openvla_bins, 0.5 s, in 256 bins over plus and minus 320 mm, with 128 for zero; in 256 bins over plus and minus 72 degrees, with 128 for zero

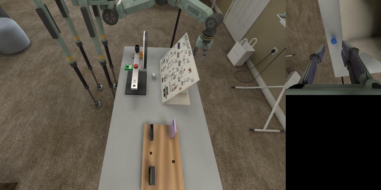R 381 -264 891, -2 54 84, -98 -18 10, 44. Base. Camera 1475, 2 -54 -84

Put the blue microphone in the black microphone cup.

128 134 138 128 129 128 94 128 128 128
